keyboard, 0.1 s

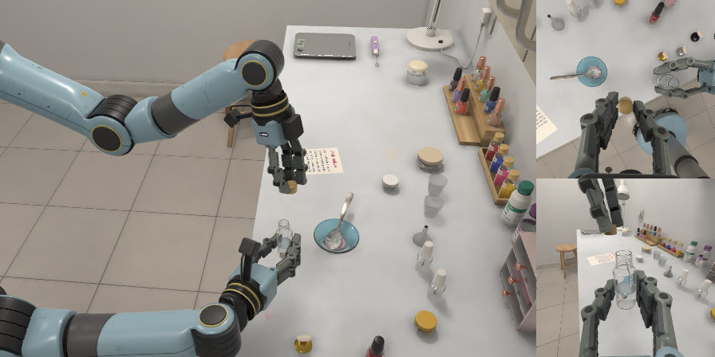R 21 688 573, 48 15 87, 88 -9 -47, 26. L 29 618 657, 21 95 -21, -57 -5 -82, 23. Camera 856, -1 68 74, 100 2 0

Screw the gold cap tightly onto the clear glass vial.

R> x26 L> a2 r4 s17 e1 x23
